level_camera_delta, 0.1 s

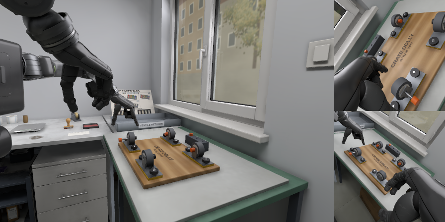R -178 50 389, -20 95 24, 64 -6 76, 37, tips 15 21 124, 24 72 125, 6 73 125, -10 40 66, -22 39 59. L -188 187 802, 0 100 6, -100 0 1, 69, tips 15 11 123, 15 -102 125, 7 -44 74, -10 -40 66, -21 -39 59. Base. Camera 335, 0 15 99, 100 -2 0

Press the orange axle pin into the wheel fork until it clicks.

R500500500500500500499t500500500i500500500m500499500r500500500l500500500 L506509503495466500499t500500500i500498500m500500500r500500500l500500500 B500500500
